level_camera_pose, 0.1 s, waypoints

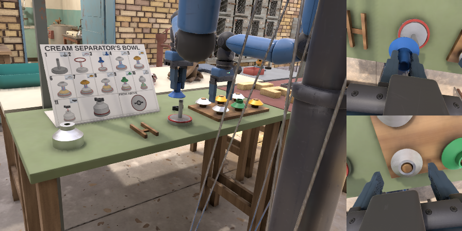R 211 295 1112, 0 100 0, 82 0 57, 84. L 28 230 1007, 0 100 -1, 82 1 57, 23. Base. Camera 379, 2 33 95, 100 -6 0
R553574528500600500582500557084 L507558502500600499582501557023 B500500500

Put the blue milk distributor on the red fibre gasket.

L511560506500600500582500557014 B500501500
